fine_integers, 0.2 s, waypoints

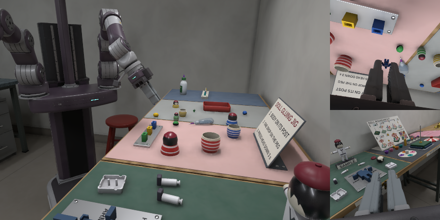R 654 -347 175, 100 5 -7, 5 -100 -1, 13. L 584 171 115, 43 41 -80, -70 71 -1, 13. Base. Camera 1260 -250 324, -79 54 -30, 56 83 1
65397,-34686,17469,-22692,-548,-21138,1317,58370,17072,11520,-9618,23385,3015,1317,0,0,0

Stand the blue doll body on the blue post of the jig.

65468,-34634,17423,-22735,-539,-21116,1056,58428,17113,11475,-9624,23412,3000,1108,-2323,-126,-431
